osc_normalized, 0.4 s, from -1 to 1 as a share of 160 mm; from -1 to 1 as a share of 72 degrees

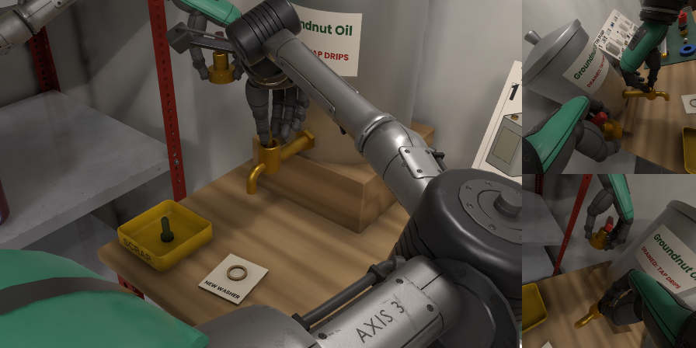R 600 44 186, 5 7 -100, 92 38 7, 2, tips 15 38 124, 21 54 126, 4 56 125, -13 49 122, -28 51 109. L 661 169 230, 0 -1 -100, -56 83 -1, 36, tips 16 -22 124, 21 -72 125, 4 -73 125, -12 -67 122, -28 -70 110. Camera 35 -337 554, 69 48 -54, 56 -83 -2

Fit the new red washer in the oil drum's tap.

[-0.003, 0.001, -0.008, 0.000, 0.000, 0.000, 0.92, -0.011, -0.082, 0.026, 0.004, 0.053, 0.016, -0.003, 0.037, 0.016, 0.000, 0.010, 0.000, -0.001, 0.010, 0.000, 0.000, 0.000, 0.000, 0.000, 0.000, 0.000, 0.57, 0.000, 0.000, 0.000, 0.000, 0.000, 0.000, 0.000, 0.000, 0.000, 0.000, 0.000, 0.000, 0.000, 0.000, 0.000]
